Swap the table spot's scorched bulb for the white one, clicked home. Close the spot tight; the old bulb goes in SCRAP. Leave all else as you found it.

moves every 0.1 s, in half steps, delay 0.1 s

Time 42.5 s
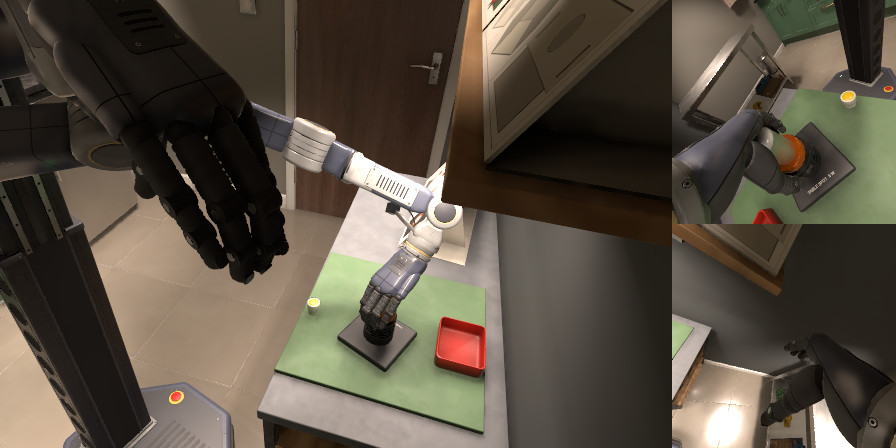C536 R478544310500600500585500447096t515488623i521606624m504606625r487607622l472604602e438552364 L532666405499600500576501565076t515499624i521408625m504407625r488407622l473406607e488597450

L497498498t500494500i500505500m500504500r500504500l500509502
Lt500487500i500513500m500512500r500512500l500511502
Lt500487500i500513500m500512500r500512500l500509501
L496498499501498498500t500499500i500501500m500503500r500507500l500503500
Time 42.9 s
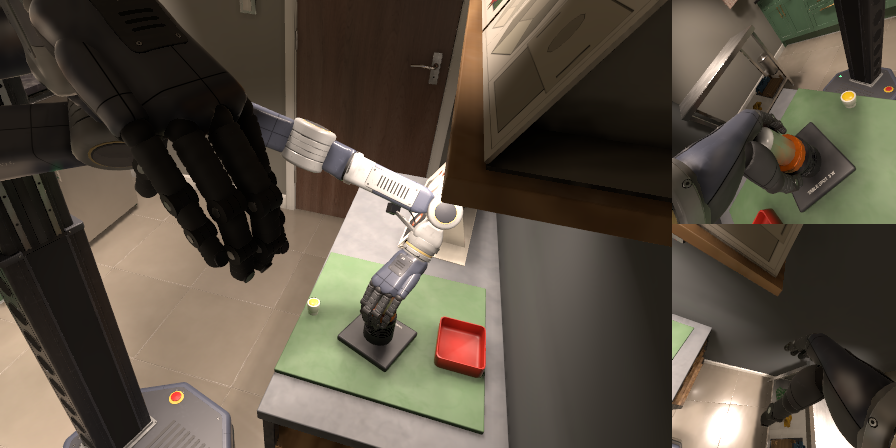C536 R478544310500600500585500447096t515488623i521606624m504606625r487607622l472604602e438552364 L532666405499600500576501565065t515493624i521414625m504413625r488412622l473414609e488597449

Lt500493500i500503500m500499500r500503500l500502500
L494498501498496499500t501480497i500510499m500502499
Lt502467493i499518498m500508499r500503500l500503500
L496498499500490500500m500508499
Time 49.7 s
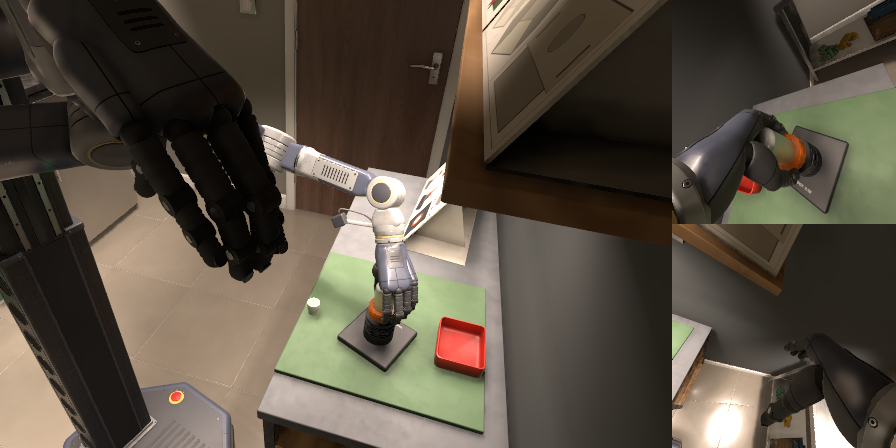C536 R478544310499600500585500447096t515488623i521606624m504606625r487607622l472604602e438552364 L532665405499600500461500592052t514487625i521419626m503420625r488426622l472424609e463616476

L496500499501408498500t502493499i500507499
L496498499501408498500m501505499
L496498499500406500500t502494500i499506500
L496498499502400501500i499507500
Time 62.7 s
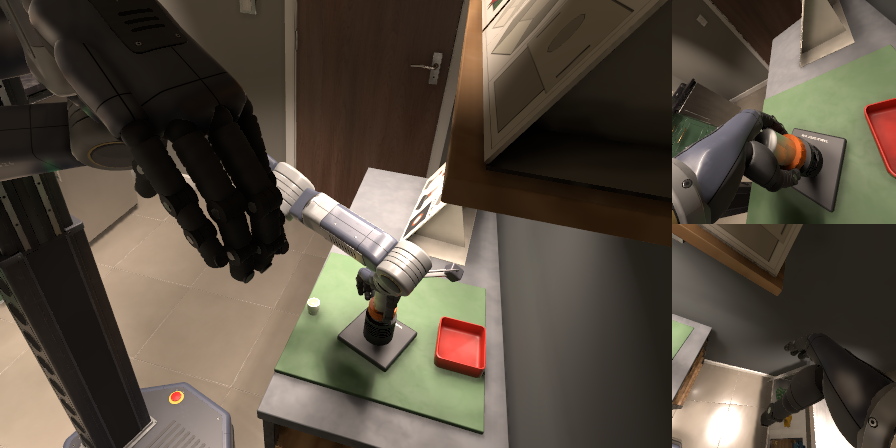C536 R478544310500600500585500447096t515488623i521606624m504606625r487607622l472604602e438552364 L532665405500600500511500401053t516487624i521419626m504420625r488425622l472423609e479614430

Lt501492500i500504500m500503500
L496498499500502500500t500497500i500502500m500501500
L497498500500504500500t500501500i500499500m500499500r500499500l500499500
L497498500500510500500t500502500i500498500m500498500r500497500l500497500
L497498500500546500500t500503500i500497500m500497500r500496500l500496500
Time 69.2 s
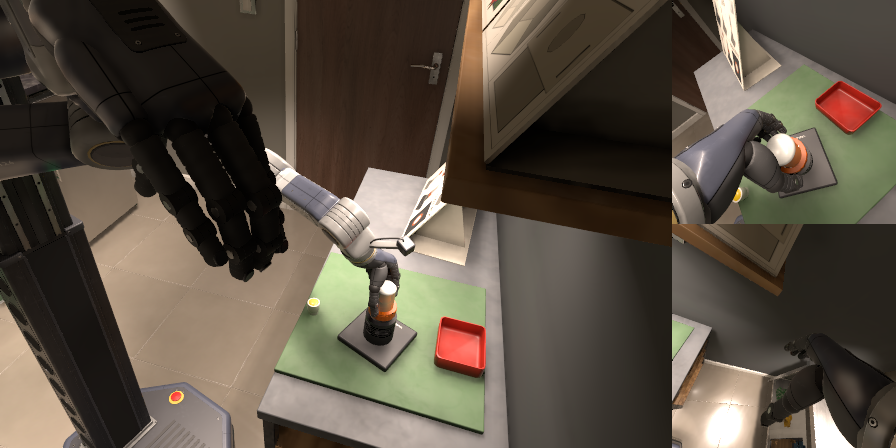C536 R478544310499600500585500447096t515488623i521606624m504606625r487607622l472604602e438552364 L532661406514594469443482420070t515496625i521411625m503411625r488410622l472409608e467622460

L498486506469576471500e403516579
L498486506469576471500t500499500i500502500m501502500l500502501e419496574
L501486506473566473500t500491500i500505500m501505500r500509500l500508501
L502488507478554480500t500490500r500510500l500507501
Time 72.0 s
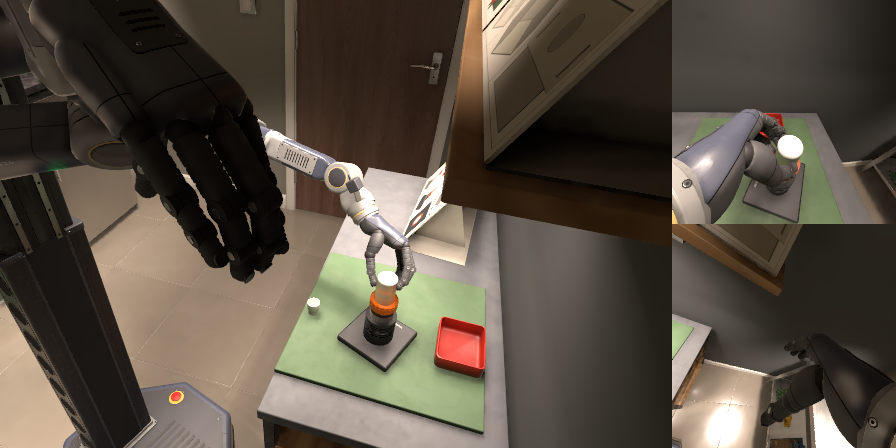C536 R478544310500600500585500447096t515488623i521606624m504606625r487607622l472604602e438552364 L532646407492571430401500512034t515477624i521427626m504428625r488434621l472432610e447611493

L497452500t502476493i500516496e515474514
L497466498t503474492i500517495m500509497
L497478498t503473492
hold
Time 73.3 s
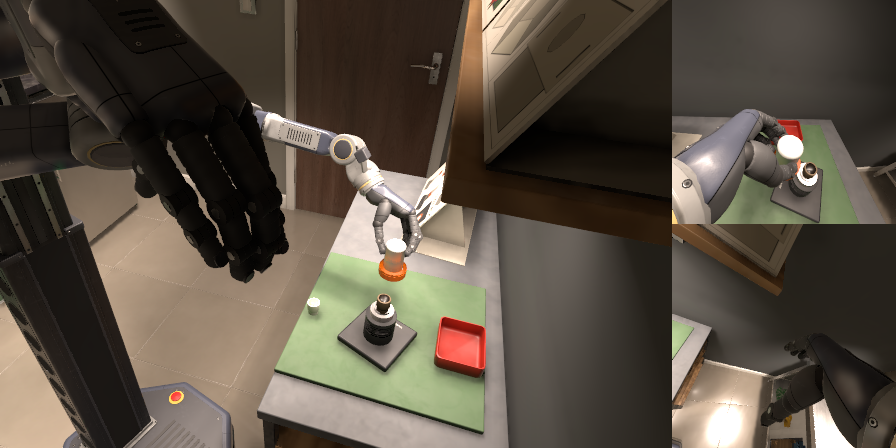C536 R478544310500600500585500447096t515488623i521606624m504606625r487607622l472604602e438552364 L538640426497573432400500503034t515477624i522428625m504429625r488434621l472432610e443606498

L514538554503492500500
L507556536503494500500
L504572521
L499584507e499536472
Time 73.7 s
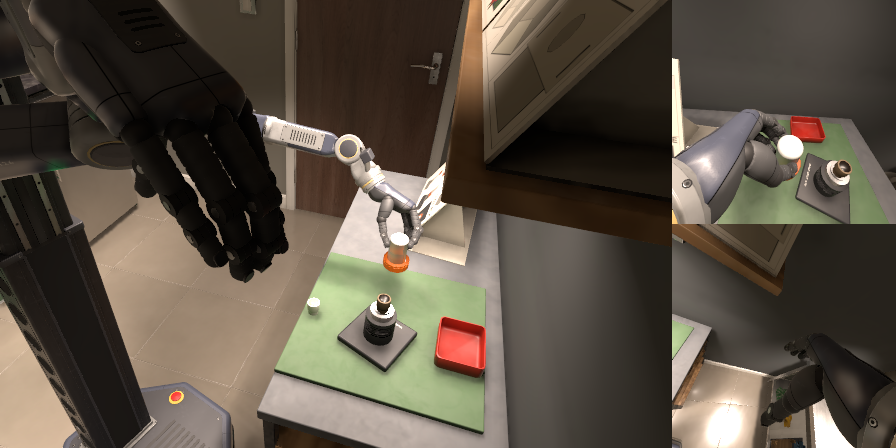C536 R478544310500600500585500447096t515488623i521606624m504606625r487607622l472604602e438552364 L541651437501574433400500498034t515477624i522428625m504429625r488434621l472432609e440611495

L497590500e500536467
L497590500e503538464
L497582500e504536462
L496560499t504473492e505526471
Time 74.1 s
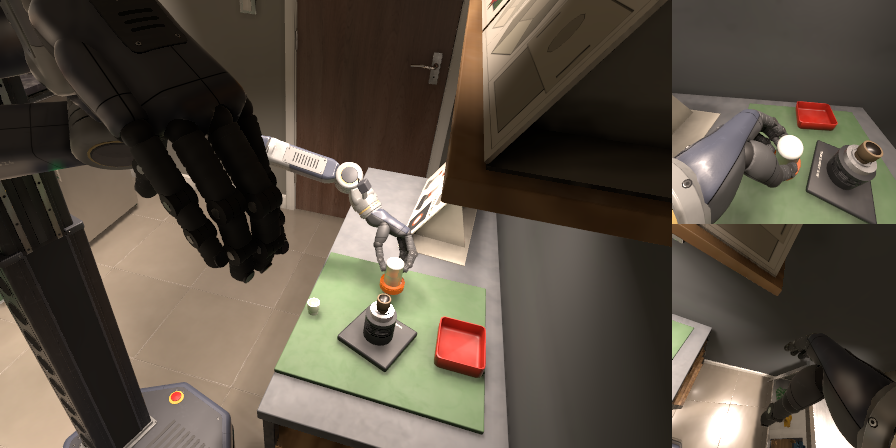C536 R478544310500600500585500447096t515488623i521606624m504606625r487607622l472604602e438552364 L542670438501574433400499498034t515477624i522428625m504429625r488434621l472432609e440620488

L496538499
L497520500
L497512500
hold
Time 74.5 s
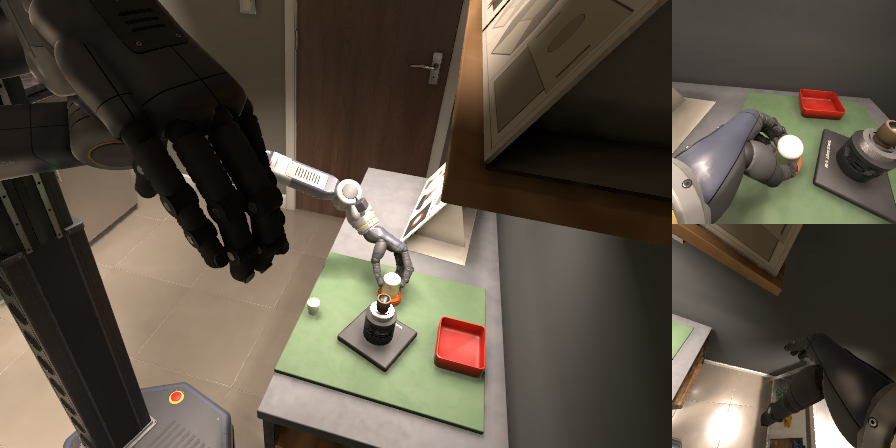C536 R478544310500600500585500447096t515488623i521606624m504606625r487607622l472604602e438552364 L541679438501574433400500498033t516477624i522428625m504429625r488434621l472432609e440622484

hold
hold
Lt503475493i499515497
Lt502486498i499503501m500502499r500505498l501502499
Lt500505502i500487502m501489501r501518485l504513494
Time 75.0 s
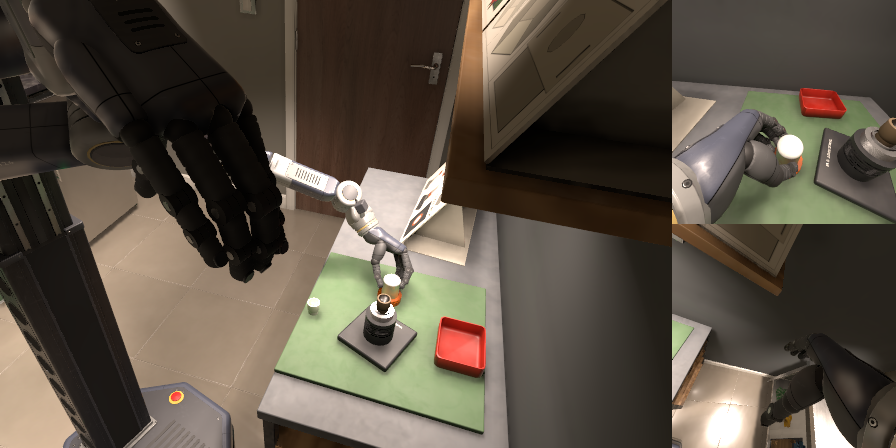C536 R478544310500600500585500447096t515488623i521606624m504606625r487607622l472604602e438552364 L542679438501574433400500498034t516477624i521427626m504429625r488435621l472432609e440622484

Lt499524501i502473500m501473501r502527463l507526479
Lt499532499i502474498r502518453l506526462
Lt499525498i502482497m502478499l503512462
L497498498t499515498i501493498l501502474
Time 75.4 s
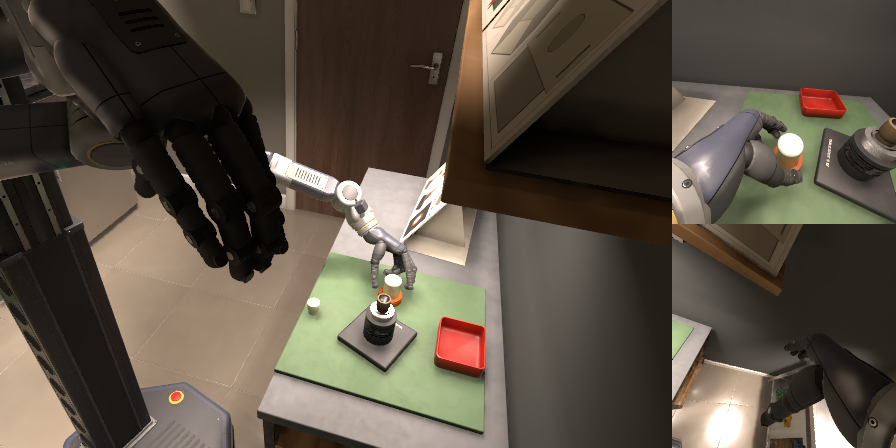C536 R478544310499600500585500447096t515488623i521606624m504606625r487607622l472604602e438552364 L542679438501574433400500498085t516501625i523399626m505403627r490462576l480461578e440622484

Lt499507498m501493499r500500497l500500492
Lt500504499r500500498l500500498
Lr500500498l500500498
L498492499t500488501i500508501m500508500r500499497
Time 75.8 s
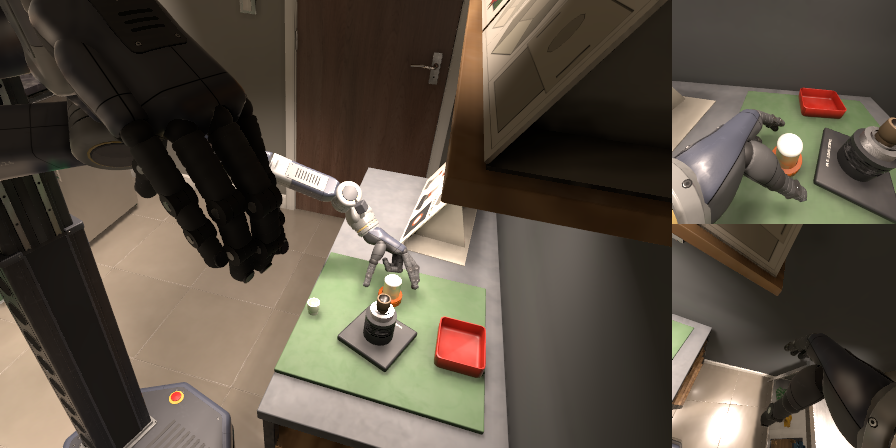C536 R478544310500600500585500447096t515488623i521606624m504606625r487607622l472604602e438552364 L541679437501574433400500498096t515512623i524394624m506394626r490461569l479461562e440622484

L498480499i500512501m500512500l500500498
L497462500t500487500i500513500m500511499
L497442500t500496500i500504500m500510500e501474528
L495430496503502500500t500490500i500508500m500512500
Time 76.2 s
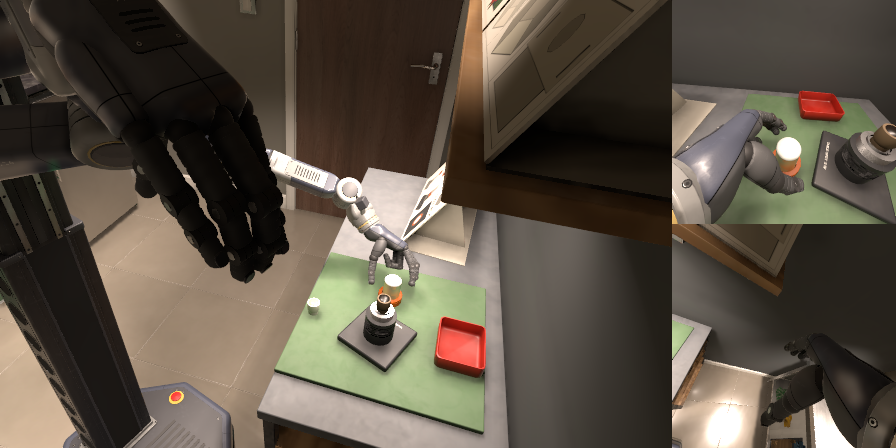C536 R478544310499600500585500447096t515488623i521606624m504606625r487607622l472604602e438552364 L542674437501574433400500498075t515498624i524408625m506406625r490460566l479461560e440619488

L495426491508506499500t500487500i500512500m500512500
L494428482518510499500t500489500m500510500
L492432471530516498500t500496500i500504500m500505500e539432538
L489436459537520496500i500501500m500501500e552426531
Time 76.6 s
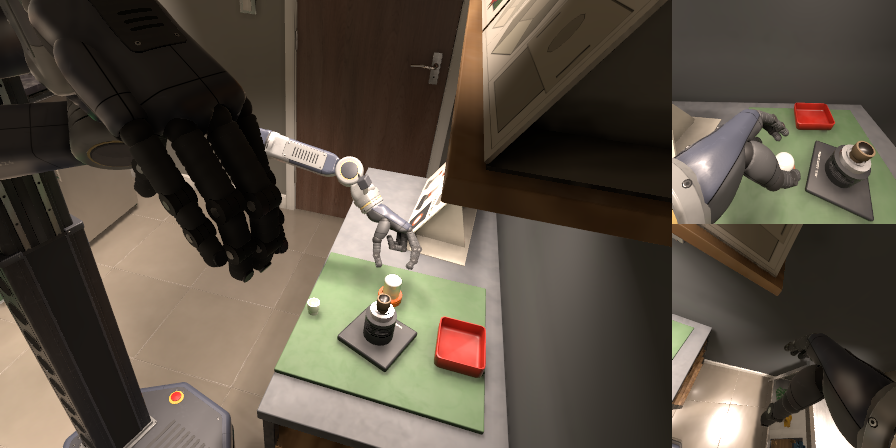C536 R478544310500600500585500447096t515488623i521606624m504606625r487607622l472604602e438552364 L541660436499579439400500502053t515486624i524419625m506419625r490460566l479461560e442612494

L485440450539522495500t501490499i500506499m500505499r500500498l500500499e561426520
L481450440541522496500t500497500i500502500m500502500r500500499l501500500
L478462427541518494500t501488498i499507499m500507499r500499498l500500498
L473474415542514492500t500504500i500499500m500498500r500500501l500500501
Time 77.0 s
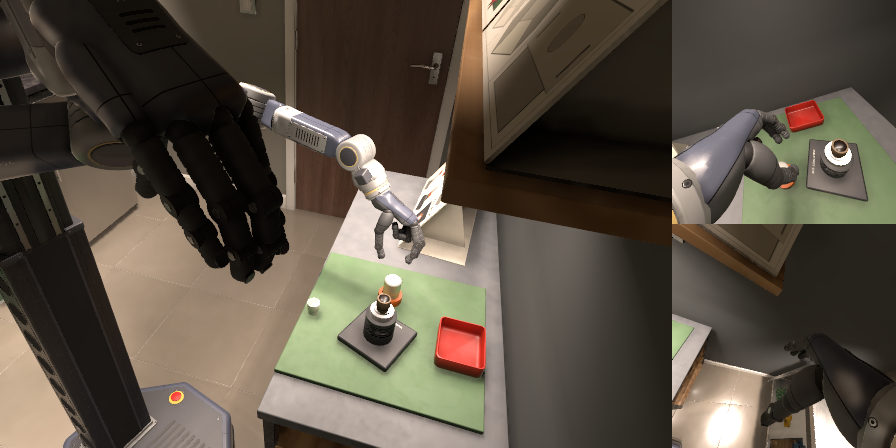C536 R478544310500600500585500447096t515488623i521606624m504606625r487607622l472604602e438552364 L538647425494595469402500520042t515481624i524423625m506423625r490460565l479461559e458594498

L470480408540512491500l500500501
L476486417533508490500m500496501e577476444
L481492440523506493500
L486494466514504495500
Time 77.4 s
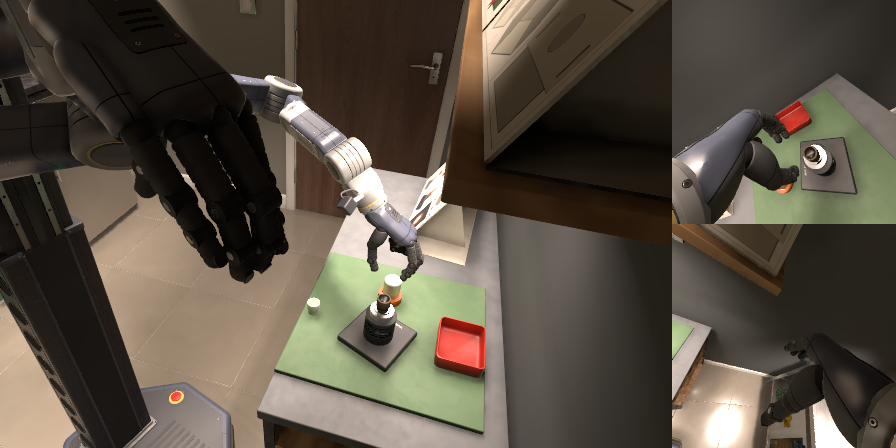C536 R478544310500600500585500447096t515488623i521606624m504606625r487607622l472604602e438552364 L533644408499600496404500527047t515484624i524422625m506421625r490460566l479461560e474588487

L491496488
hold
hold
hold
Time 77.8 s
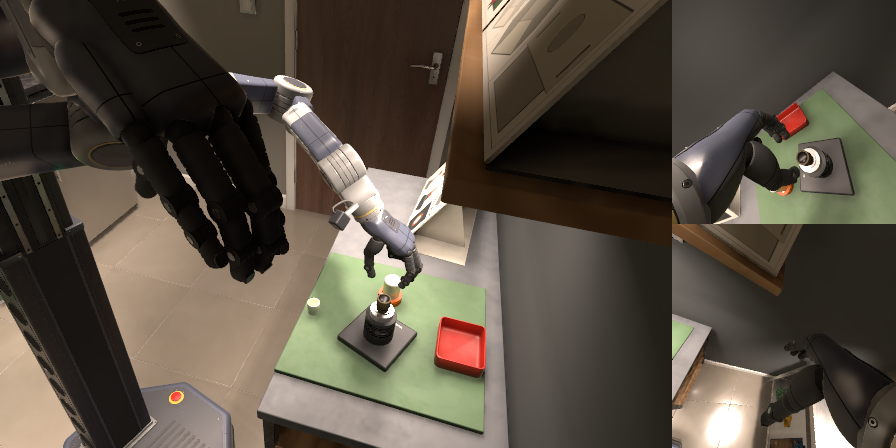C536 R478544310500600500585500447096t515488623i521606624m504606625r487607622l472604602e438552364 L532644405500600500404500528047t515484624i524422625m506421625r490460566l479461560e475588486

L497506498
L497516498
L497530498
L497542500
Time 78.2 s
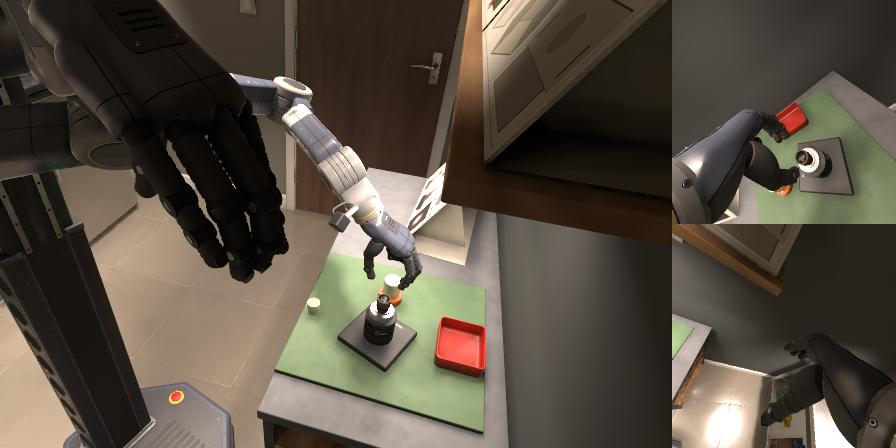C536 R478544310500600500585500447096t515488623i521606624m504606625r487607622l472604602e438552364 L532646405500600500404500528047t515484624i524422625m506421625r490460566l479461560e475589485

L497546500e498518493
L497542500t500496501i500504501m500504500e499516492
L497536498t500494500i500502500m500503499
L496528499t501480497i499509499m500509498r500499498l500500498
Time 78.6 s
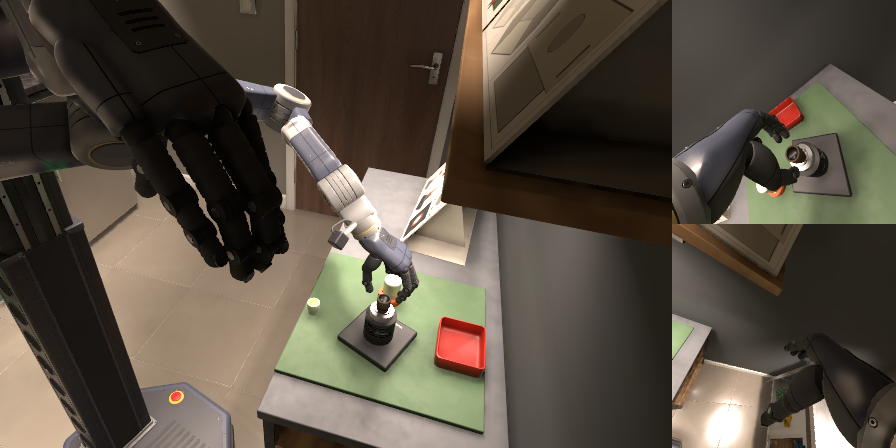C536 R478544310500600500585500447096t515488623i521606624m504606625r487607622l472604602e438552364 L532655405500600500404500528046t515483624i524423625m506422625r490460566l479461560e474594484

L497518500t500495499i500503499m500503499r500499500l500500499
L497510500t501488497i500508499m500507499r500500498l500500498
L498504499t499506501i501502501m500503501r500500501l500500501
Li500502501
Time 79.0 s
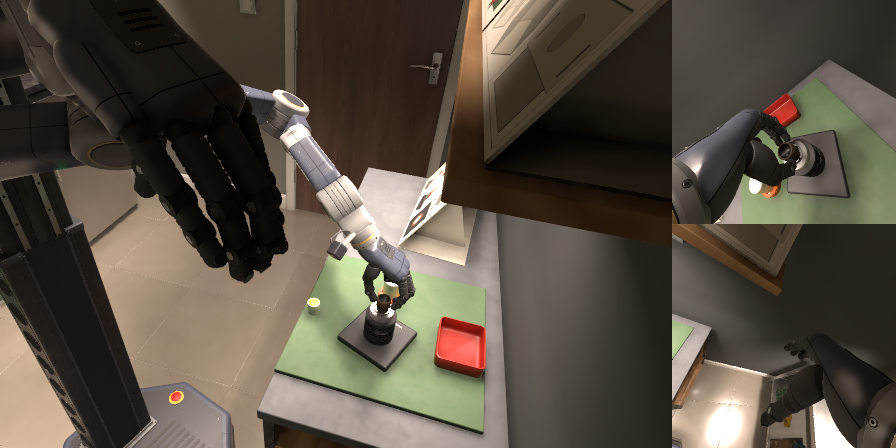C536 R478544310500600500585500447096t515488623i521606624m504606625r487607622l472604602e438552364 L532660405500600500404500528025t516471623i523431624m506431624r490460565l478461558e473597483

Li500503500m500503501
L497500500500502500500i500505500m500504501
L497498500500500500500i500505500m500504500
Li500499500m500505500
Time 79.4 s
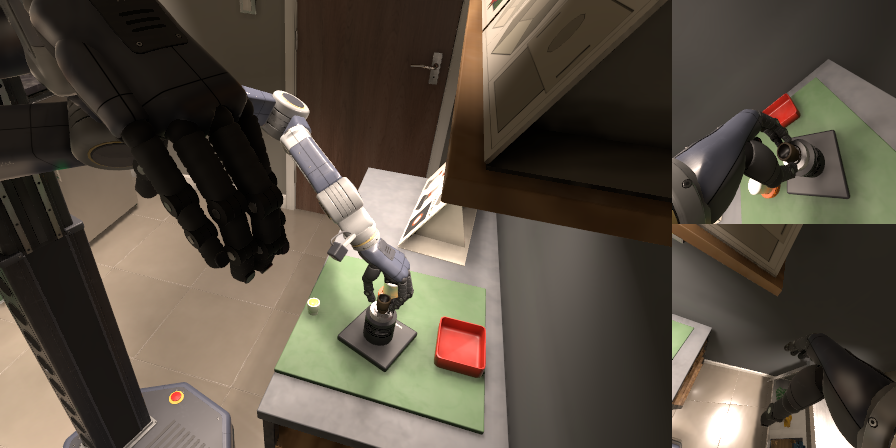C536 R478544310499600500585500447096t515488623i521606624m504606625r487607622l472604602e438552364 L532661405500600500404500529028t515477624i524434625m506434626r490459566l478461559e473597483

L496498499501498498500t501484497i499507498m500507497r500500499l501500499
Lt503468490i498515495m499514494r500500497l501500497
Lt505459482i497521492m499520490
Lt505462482m499520490r500500497l501500497
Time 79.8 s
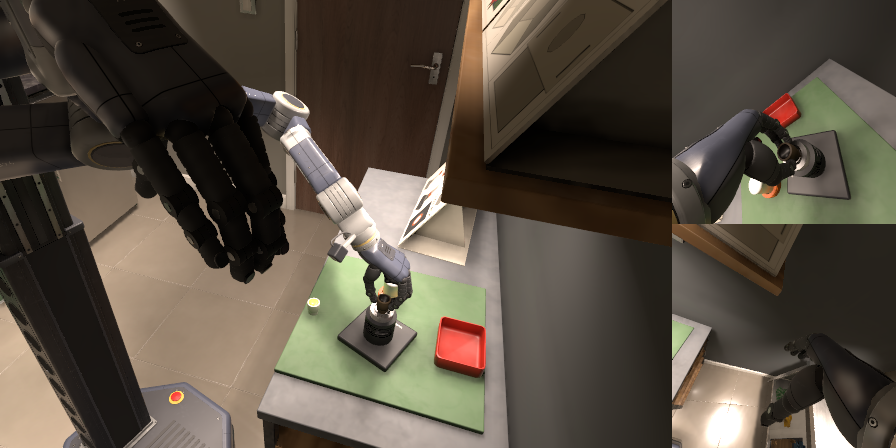C536 R478544310499600500585500447096t515488623i521606624m504606625r487607622l472604602e438552364 L532660405500600500404500528021t515472624i524436625m506436625r490459564l479461558e473597483

Lt505461481i496523491m499522489r500500497
Ll500500498
L497496500r500500497l500500498
L497492500i497525490m506516492l500500498
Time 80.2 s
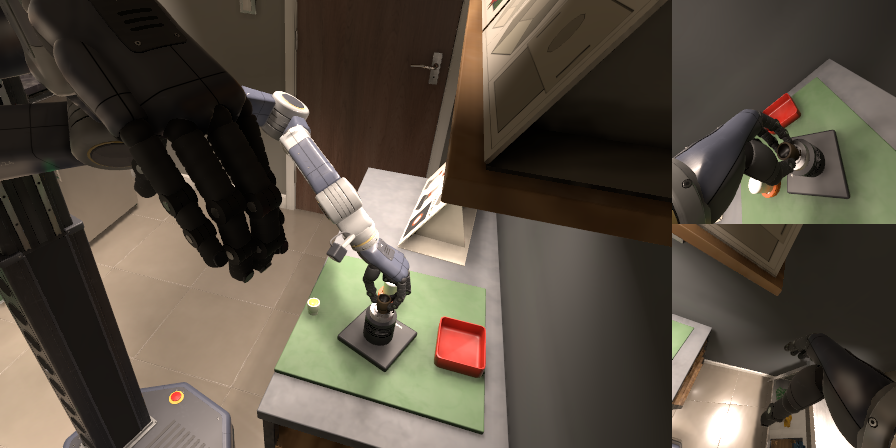C536 R478544310500600500585500447096t515488623i521606624m504606625r487607622l472604602e438552364 L532660405500600500404500528017t515470623i524436625m500441624r490460561l479461555e473597483

L497482500500502500500r500499497l500499498
L497468498
L493464492499502502500t500462481r499499498l500499499
Lt504465484i488521491r499499498l500499499
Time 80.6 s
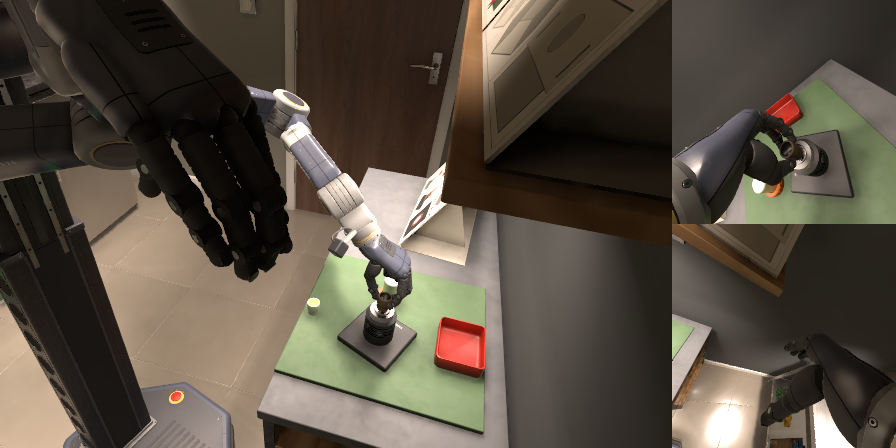C536 R479544310499600500585500447096t515488623i521606624m504606625r487607622l472604602e438552364 L533658405500600500404500529017t515470623i532438625m509437626r491459558l479460553e473596484

L497494498t506472489i488516493m496517492l500499499
Lt509474490m496516492r500499499l500499499
Li493517493r500499499
Lt508472489m500514493
